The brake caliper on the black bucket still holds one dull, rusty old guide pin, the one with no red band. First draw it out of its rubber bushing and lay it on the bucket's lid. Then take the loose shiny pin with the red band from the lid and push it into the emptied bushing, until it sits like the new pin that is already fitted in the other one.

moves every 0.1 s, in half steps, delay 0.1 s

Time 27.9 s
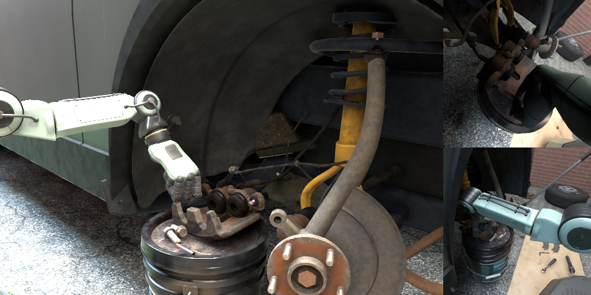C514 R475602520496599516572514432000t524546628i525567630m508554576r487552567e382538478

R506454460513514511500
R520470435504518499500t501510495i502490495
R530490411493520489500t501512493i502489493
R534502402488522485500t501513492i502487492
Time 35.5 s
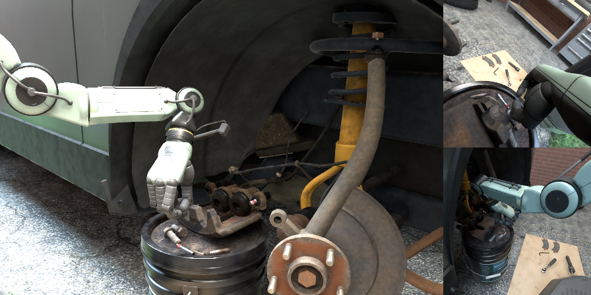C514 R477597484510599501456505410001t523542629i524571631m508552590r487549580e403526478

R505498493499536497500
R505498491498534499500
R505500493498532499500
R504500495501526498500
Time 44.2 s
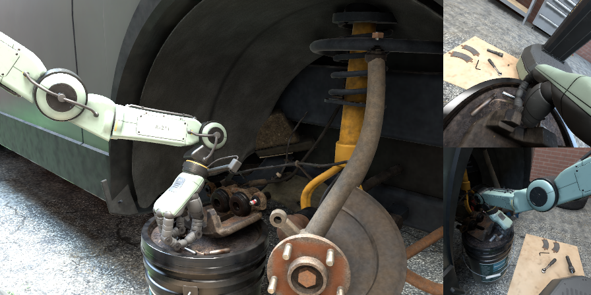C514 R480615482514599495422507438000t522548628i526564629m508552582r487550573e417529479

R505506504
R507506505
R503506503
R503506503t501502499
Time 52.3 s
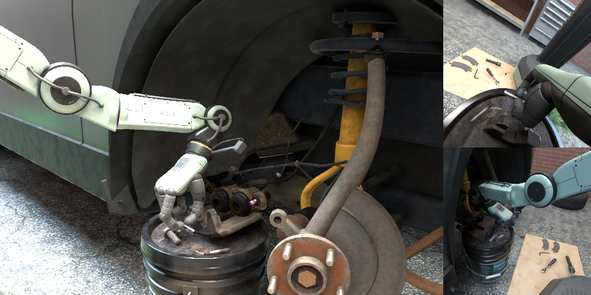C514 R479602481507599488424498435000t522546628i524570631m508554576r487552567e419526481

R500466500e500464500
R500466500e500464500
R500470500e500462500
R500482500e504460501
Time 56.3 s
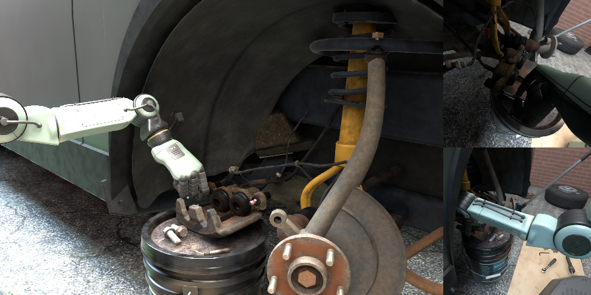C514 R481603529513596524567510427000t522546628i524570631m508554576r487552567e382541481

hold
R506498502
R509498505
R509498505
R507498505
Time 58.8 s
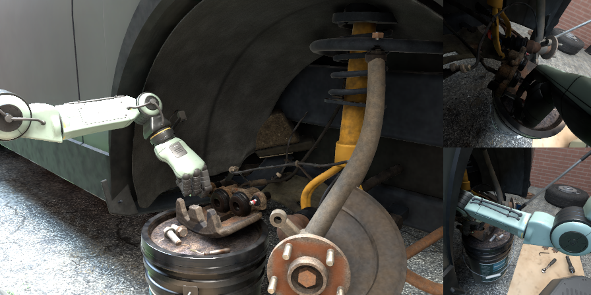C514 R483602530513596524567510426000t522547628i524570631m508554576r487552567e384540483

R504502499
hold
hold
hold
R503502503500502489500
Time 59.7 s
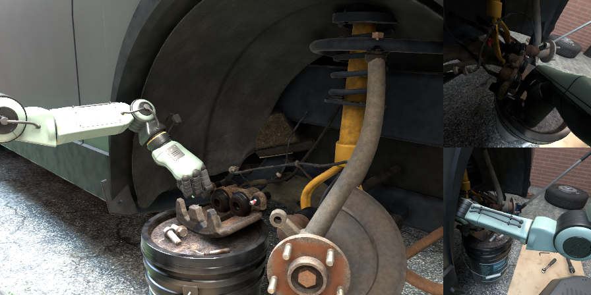C514 R484603531524594524567501426000t522547628i524570631m508554576r487552567e381542482

R510500512511500476500
R510500512512498479500
R511500510509500480500
R508500507507500488500
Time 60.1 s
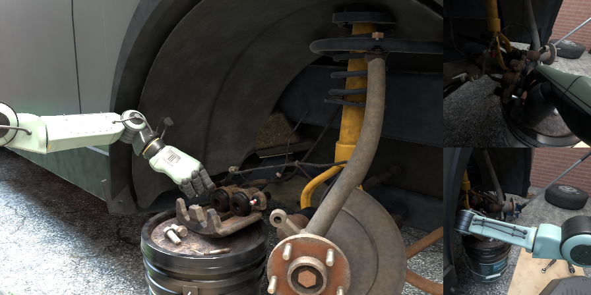C514 R487603534542586530566493426000t521547628i524570631m508554576r487552567e377544480

hold
R503500503
Rt503514493i504483490
hold
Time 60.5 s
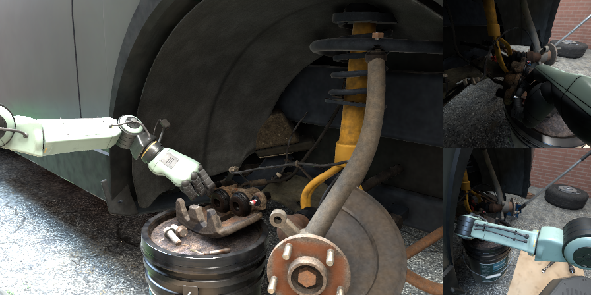C514 R488602534547582532566492425000t521547628i524570631m508554576r487552567e376544480

R506500507
R510500508
hold
hold
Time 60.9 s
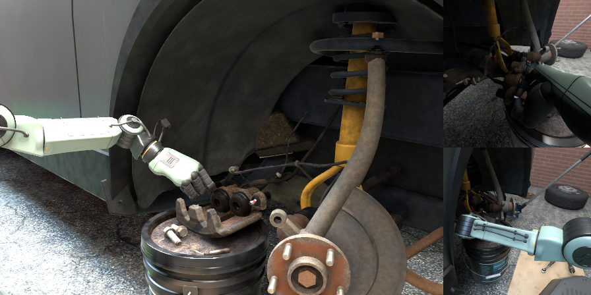C514 R488602535547582532566492425000t521546628i524570631m508554576r487552567e376544480

R506500507t503511494i503487492
R504500506t501504498i501496498
R505500504t500499500i500501500
R503502503
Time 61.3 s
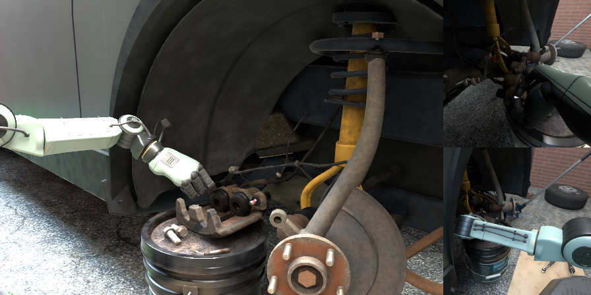C514 R488602535547582532565492425000t521546628i524570631m508554576r487552567e376544480

R502502501t500499500i500501500
R501504498t500498500i500501500
Rt500497500i500503500
R498504495
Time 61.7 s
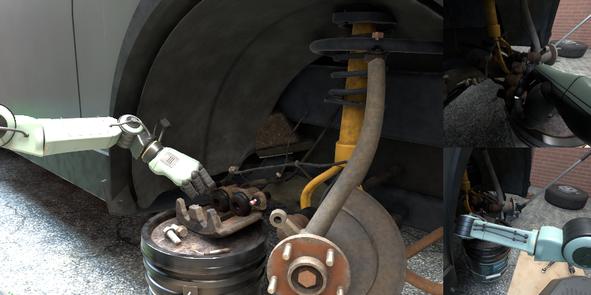C514 R488602535547582532566491425000t521545628i524571631m508554576r487552567e376544480

R495504492499500504500i499504501
R490504488497500508500
R485504482496500511500t501499500i500499500m500499505r500498504
R482502479494500515500t501498500m500500507r500498506
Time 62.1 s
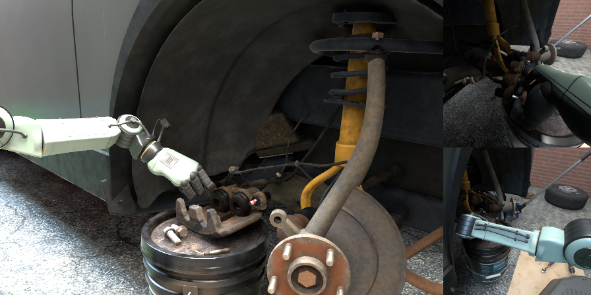C514 R487603534545583532566492425002t521543628i524575631m508554576r487552567e375545479

R485502482492500523500m500498509r500499506
R490502488487500529500i500499500m500500507r500499507
R493502491486498533500m500500506r500499506
R493502491488498532500m500500503r500499505
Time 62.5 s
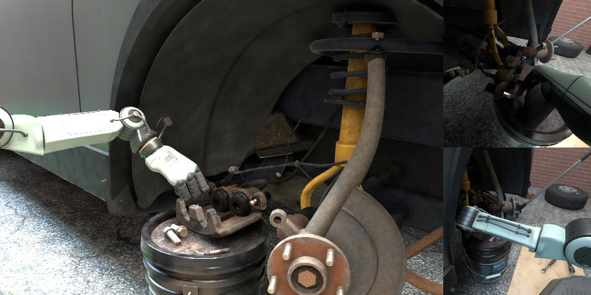C514 R483603529531591526567499426002t522541628i524573631m508552586r487550575e377544479

R496502494493500519500m499500502
R499500497497500508500
Rm500500501
hold
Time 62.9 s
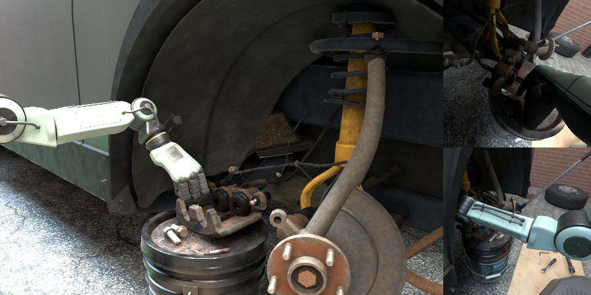C514 R481604528517596521567505426002t522541628i524573631m508552589r487549579e382542482

R500502500
hold
Rt500501501i500498500r500500501
Rt501504501i501495500
Ri501494500
Rt500504500i501494500
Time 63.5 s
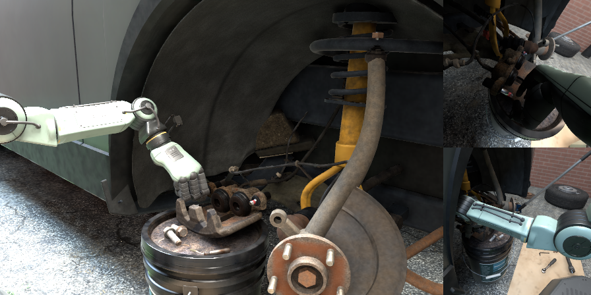C514 R481604528516596521567505426000t522542629i524571631m508552589r487548580e382541482

Rt500504500i501494500
hold
R500500500501500498500t500504500
R503500503504500489500t500501499i500498499
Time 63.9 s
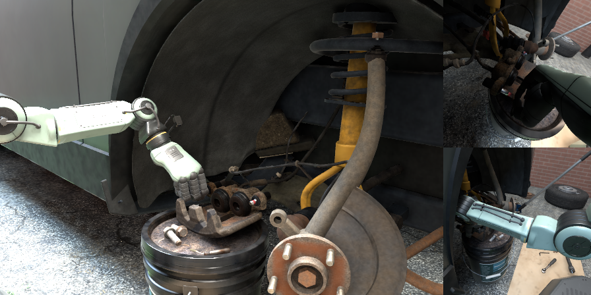C514 R481604528516596521567505426000t522547629i525564631m508552590r487548580e382541482

R506500507508500479500t501507496i501492496m500500498r500500497
R508500507510502474500t500503498i500496498m500499496r500500496
R508500507512502473500t500502499i500498499
R509500510511500476500m500500496r500500496
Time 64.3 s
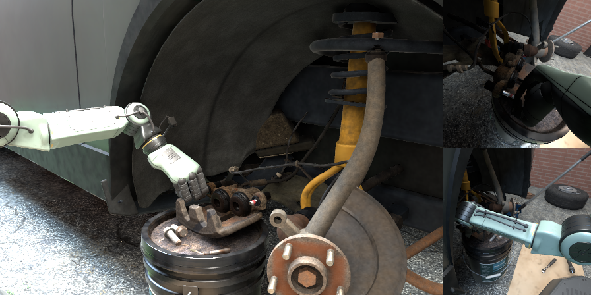C514 R483604529529593525567499426000t522548629i525562631m508552588r487549578e378544480

R510498512507500481500t500501499m500500497
R512498513505500487500m500501497r500501497
R512498513503500492500
R509496510
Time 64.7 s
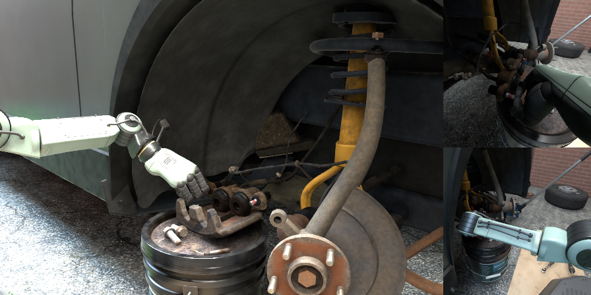C514 R485604531542586530566494425000t522547629i525563631m508552583r487549574e374545478

hold
hold
R507498505
R508498507
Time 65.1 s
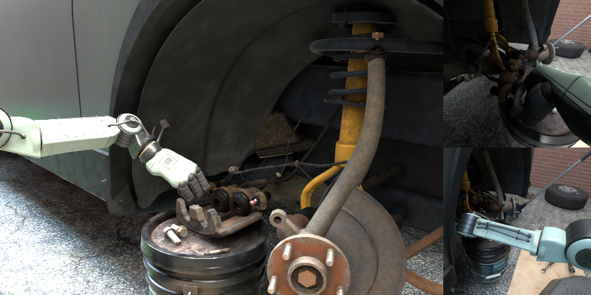C514 R486603532543585530566493425000t522547628i525563631m508553582r487550573e375545478

R508498507
R508498507
R506496507
hold
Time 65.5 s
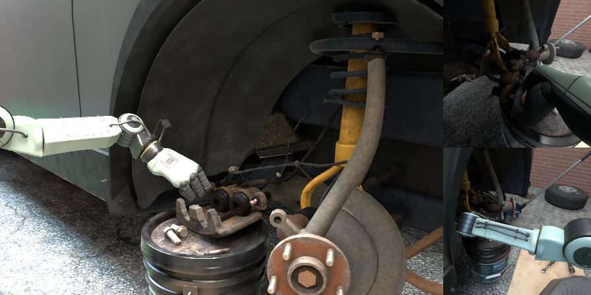C514 R487603532543585530566493425000t522547628i525563631m508553582r487550573e376545479

hold
R495498496498498506500i501499499
R486496486495498513500t500499499i500501499m500500502r500500502
R483494481492500516500t500496500i499506499m500499504r500499505
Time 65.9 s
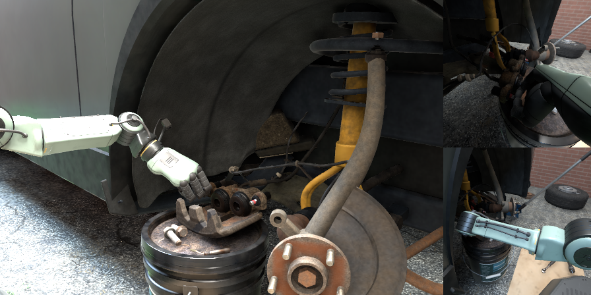C514 R486603532540587530567494426000t522547628i525563631m508553582r487550573e376545479

R485492484488500515500t500493500i498509500m500500507r500499506
R493494491m500499504r500499505
Rt500497500m500500503
Rm499501501
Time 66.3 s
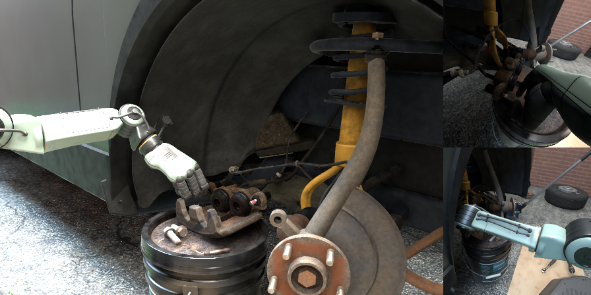C514 R483602529533591525567496426002t522541628i524572631m508552589r487548579e376545478

hold
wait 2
R507504509502500490500
R513508516503500480500
R513508516502500482500
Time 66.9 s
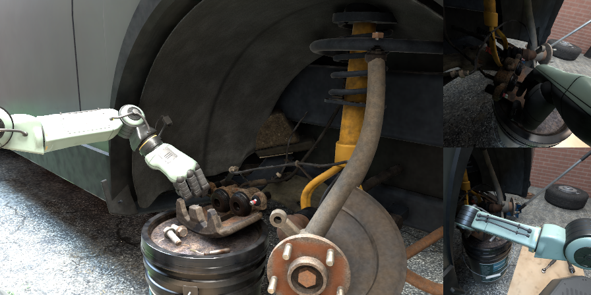C514 R484602529536590525567494426003t522540628i524572631m507553590r487548580e376545479

R512504513502500488500
R513500511503500492500
R511500510502500494500
R511500510501500496500
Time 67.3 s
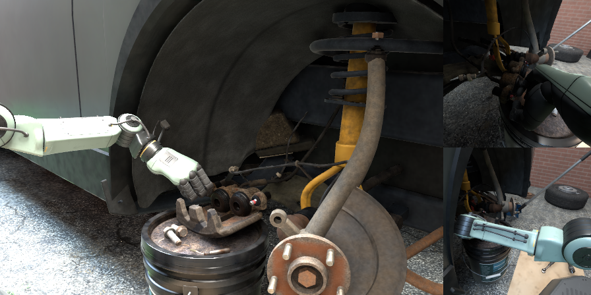C514 R487603532544586526566488426003t522540628i524572631m507553590r487548580e376544480

R511500510501500496500t500501500
R506500507
hold
hold
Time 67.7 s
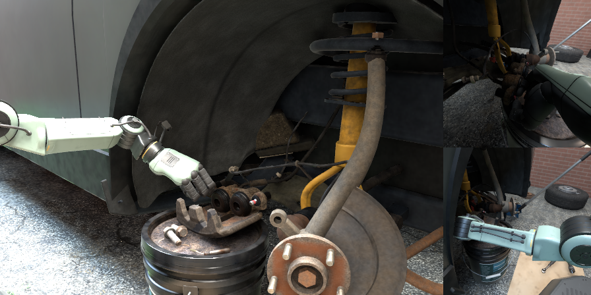C514 R488603534547584527565487425002t522541628i524572630m507553589r487548580e377543482

hold
Rt500503500i500498500
R505502504t500504500i500496500
Ri500497501
R504504501t500503501i499502501
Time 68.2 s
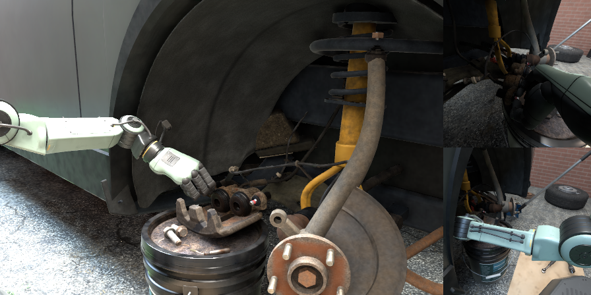C514 R489602535548584527565487425000t522544628i524569630m507553589r487548580e377543482

Rt500502499i500499499r500500499
Rt502508495i502493496m500500497r500500497
Rt503513491i503486492m501500496r500500496
Rt502514492i503485492r500500496
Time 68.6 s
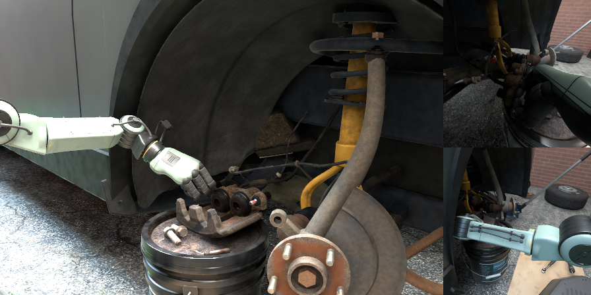C514 R489603535548584527565487425000t522546628i525569629m507553589r487548579e378543482

Rt502515492m500500496r500500496
Rm500500496r500500497
Ri503485492m500500496r500500497
Rm500500496r500501497
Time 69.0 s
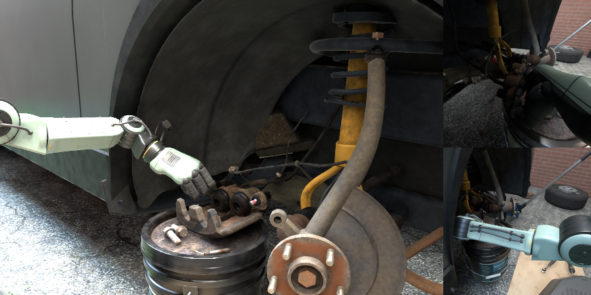C514 R489602535548584527565487425000t522546628i525568630m508553583r487548574e378543482

hold
Rm500500496r500501497
hold
R501504503499498504500
